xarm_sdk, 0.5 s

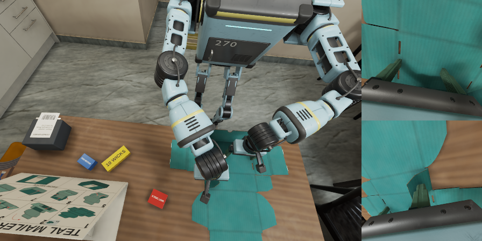R 655 -74 841, -1 21 -98, 3 -98 -21, 0. L 547 52 815, 1 0 -100, 0 -100 0, 99. Base. Camera 782 -209 1497, -48 -1 -87, -10 99 4
right.set_servo_cartesian([654.6, -74.5, 840.6, -168.1, 0.4, 2.1])
right.set_gripper_position(0)
left.set_servo_cartesian([547.5, 52.3, 814.9, -180.0, -0.4, 0.2])
left.set_gripper_position(767)
base.move(0.0, 0.0, 0.0)

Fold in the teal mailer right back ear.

right.set_servo_cartesian([654.7, -64.2, 828.9, -168.6, 0.4, 2.1])
left.set_servo_cartesian([546.2, 53.2, 808.0, -180.0, 0.0, 0.0])
left.set_gripper_position(773)
base.move(0.0, -0.1, 0.0)
